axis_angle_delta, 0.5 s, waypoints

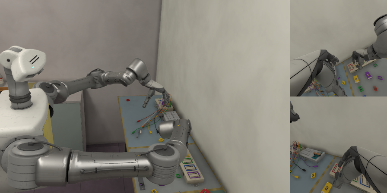R 727 163 163, -2 62 -79, 100 3 -1, 9, tips 17 33 122, 18 69 124, 7 47 80, -11 43 71. L 636 224 334, 0 0 -100, -100 0 0, 104, tips 9 10 133, 25 -112 135, 7 -113 135, -11 -113 131. Base. Camera 228 -810 901, 29 86 -42, 95 -29 5

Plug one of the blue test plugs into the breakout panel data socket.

right position: 0.0 0.0 0.0; rotation: -0.99 -0.08 -0.06 0.1; gripper: 0.9; thumb: 0.0 0.0 0.0; index: 0.0 0.0 0.0; middle: 0.0 0.1 0.0; ring: 0.0 0.0 0.0
left position: 0.0 0.0 0.0; rotation: -0.98 -0.20 -0.01 0.1
base: -3.4 -11.0 -4.2
